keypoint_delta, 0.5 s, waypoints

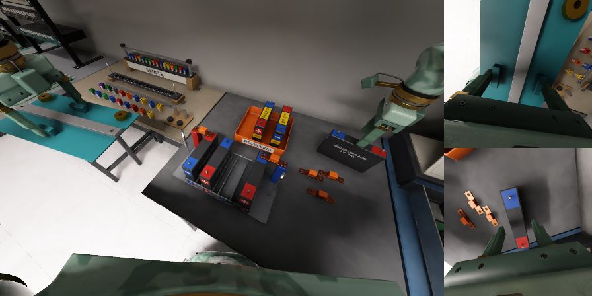R 425 331 293, 0 100 1, 61 0 79, 56. L -395 246 283, 0 100 0, 31 0 95, 99. Base. Head 4 53. Camera 453, 0 80 60, 100 0 0

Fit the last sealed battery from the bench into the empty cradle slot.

R501544499498499499498500499 L500498500497500490503501509 B500500500
